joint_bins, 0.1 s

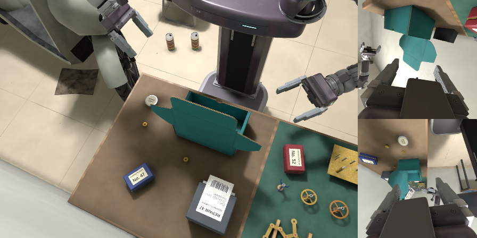R joints 41 30 6 133 51 49 -2, 305 -227 235, 13 67 -73, -98 0 -17, 94. L joints 74 77 7 121 -114 -75 159, 288 261 152, 72 -69 -7, 69 72 -4, 94. Torso joints 788. Base. Camera 754 195 926, -34 -26 -91, -43 90 -9

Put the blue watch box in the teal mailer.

129 128 128 128 128 128 127 255 128 128 128 128 128 128 128 255 128 140 138 130
